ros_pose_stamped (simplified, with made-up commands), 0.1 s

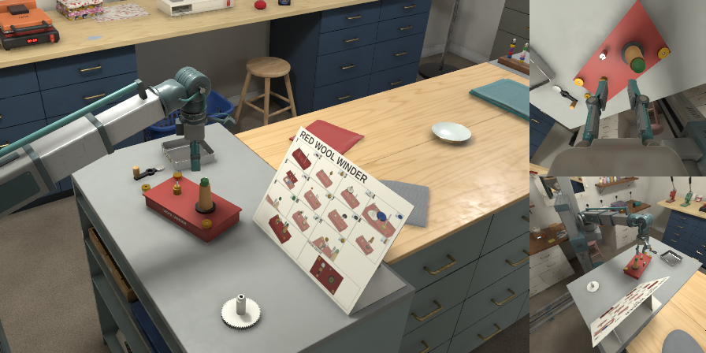R 352 -634 180, 1 0 -100, -100 9 -1, 33. Base. Camera -911 -515 986, 80 -20 -56, -22 -98 4
pose: {position: {x: 0.3515, y: -0.6342, z: 0.1804}, orientation: {x: -0.676, y: 0.737, z: -0.002, w: 0.004}}
gripper: {position: 0.0329}
base: {forward: 0.0000, left: 0.0000, turn_left: 0.000}

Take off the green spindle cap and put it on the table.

pose: {position: {x: 0.3186, y: -0.6511, z: 0.1818}, orientation: {x: -0.642, y: 0.767, z: 0.000, w: 0.000}}
